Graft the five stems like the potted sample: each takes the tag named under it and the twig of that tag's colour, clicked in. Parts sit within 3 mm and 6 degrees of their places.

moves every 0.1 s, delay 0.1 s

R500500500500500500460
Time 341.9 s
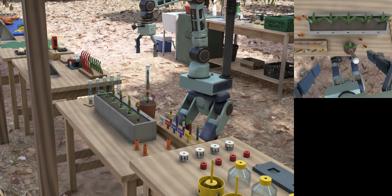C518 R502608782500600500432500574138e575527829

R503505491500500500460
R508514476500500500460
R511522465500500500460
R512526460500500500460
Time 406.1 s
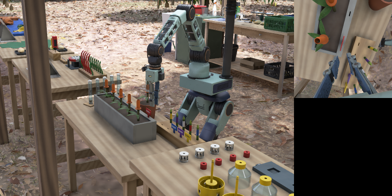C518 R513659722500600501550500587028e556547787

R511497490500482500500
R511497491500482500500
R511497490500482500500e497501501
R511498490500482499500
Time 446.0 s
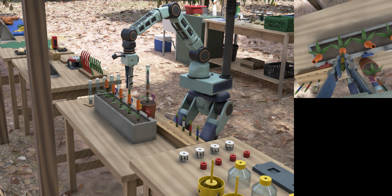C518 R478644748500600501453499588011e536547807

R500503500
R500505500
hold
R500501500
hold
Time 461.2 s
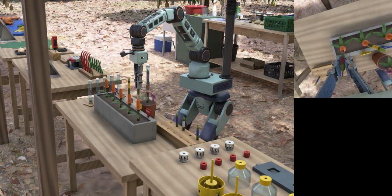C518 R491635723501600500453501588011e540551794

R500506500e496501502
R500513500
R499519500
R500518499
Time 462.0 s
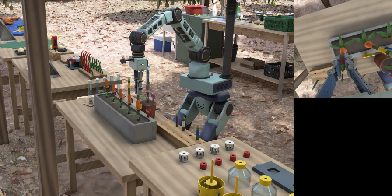C518 R491644722501600500453500588011e538553794

hold
R500502500
R500505500
hold
hold
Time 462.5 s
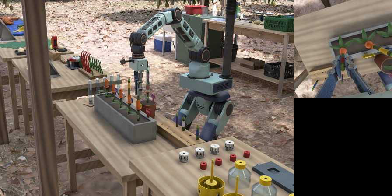C518 R491645722501600500453500588011e538553794

hold
R500500500500500500511
hold
hold
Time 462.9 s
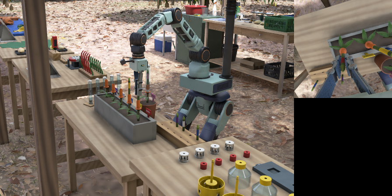C518 R491645723501600500453500588017e538553794

hold
R500498500
R500485500
R500470500
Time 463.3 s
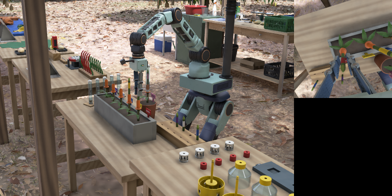C518 R491644723501600500453500588022e538553794

R501459500
R500456500
R500472500
hold
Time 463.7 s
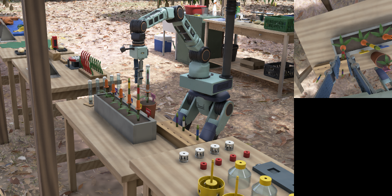C518 R491627722501600500453501588022e540550795

hold
hold
hold
hold
R500500500500500500478
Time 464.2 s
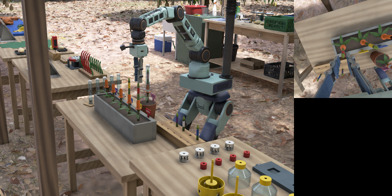C518 R491627722501600500453501588022e541550795

hold
hold
hold
hold
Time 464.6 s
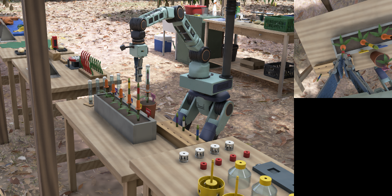C518 R491627722501600500453501588000e541550795

R500503500
R500507500
R500511500
R500514500
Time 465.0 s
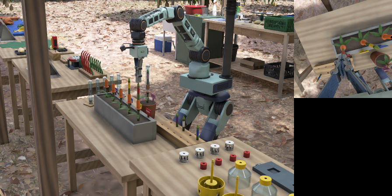C518 R491628722501600500453501588000e540550795

R499516500
hold
R499508500
R499500500
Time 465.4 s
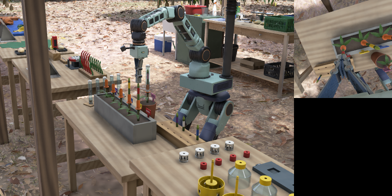C518 R491628722500600499453501588000e541550795

R500497500
R500497500
hold
hold
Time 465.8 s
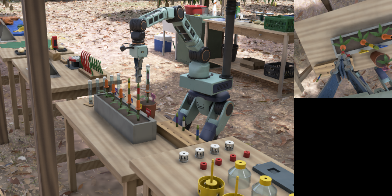C518 R491628723501600500453500588000e541550795

R500499500500500500522
hold
R500500500
hold
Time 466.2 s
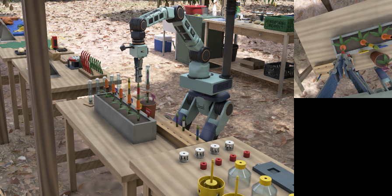C518 R491627722501600500453500588009e541550795

R500501500
R500515500
R500534500
R499532500
